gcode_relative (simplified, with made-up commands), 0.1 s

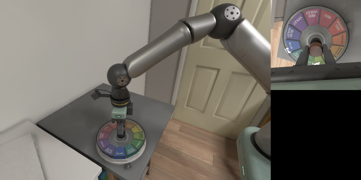R 579 208 900, 0 0 -100, 46 -89 0, 34. Base. Camera 353 525 1302, 40 -76 -51, -88 -48 3

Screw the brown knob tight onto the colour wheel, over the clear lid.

G91 G1 X0.0 Y0.1 Z-2.4 A0.0 B0.0 C0.0 S28.8
